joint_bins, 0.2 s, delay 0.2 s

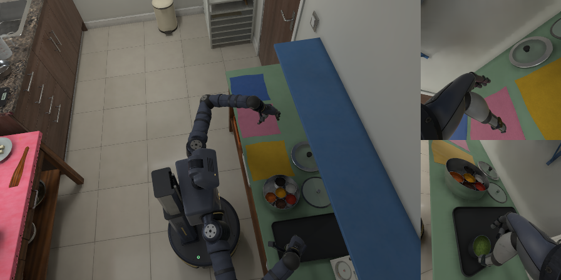R joints 118 94 -106 122 103 -65 -13, 413 -351 879, 0 1 -100, 77 64 0, 49, tips 15 3 125, 15 90 126, 6 44 74, -10 40 66, -21 39 60. L joints 84 69 -58 110 73 -86 37, 530 340 953, 0 0 -100, -100 0 0, 96, tips 15 12 123, 21 -106 124, 4 -106 125, -13 -107 122, -28 -104 102. Torso joints 518. Base. Camera 52 -527 2378, 7 50 -86, 97 -23 -6

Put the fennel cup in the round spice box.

124 129 125 129 126 133 126 130 128 128 128 128 128 128 128 128 128 128 128 128 128 128 128 128 128 128 128 128 128 128 255 128 128 128 128 128 128 128 128 128 128 128 128 128 128 128 128 128 128 128
